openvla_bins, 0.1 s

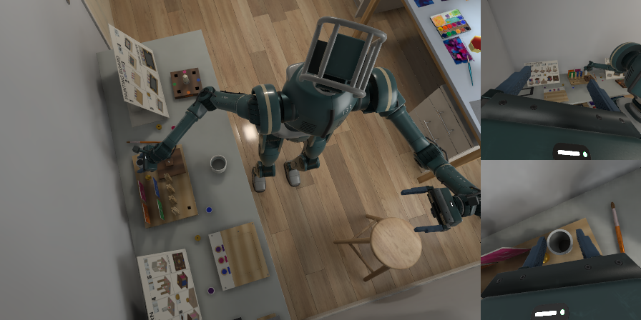R -465 20 1546, -66 27 70, -9 -95 29, 58. L 522 153 1009, -100 10 1, -8 -85 52, 110. Base. Camera 1571, 3 -30 -95

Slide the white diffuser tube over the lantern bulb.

128 128 128 128 128 128 74 128 128 128 128 128 128 255 128 128 128
